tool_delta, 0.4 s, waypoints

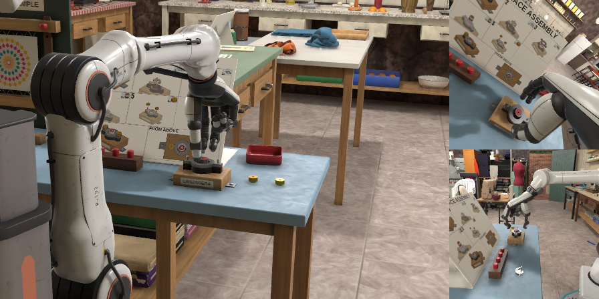R -40 445 1509, 1 100 0, 26 0 97, 69, tips 21 21 177, 34 112 178, 9 112 178, -14 57 94, -30 55 84. Base. Camera 1334, 1 29 96, 100 -3 0

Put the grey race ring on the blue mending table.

R501500530501500500499t500500500i500500500m500500500r500500500l500500500 B500500500
